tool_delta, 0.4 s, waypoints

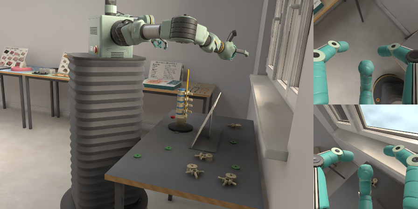R 431 73 1390, 79 25 57, 22 74 -63, 49, tips 0 -32 137, 39 23 147, 18 -11 95. L 38 87 2005, 44 81 40, 83 -19 -53, 48, tips 0 32 139, 38 -22 146, 18 11 95. Base. Camera 523, 1 25 97, 100 -5 0

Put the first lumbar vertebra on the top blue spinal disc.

R460489502459483490499t500500500i500500500m500500500 L500500500500500500501t500500500i500500500m500500500 B500500500
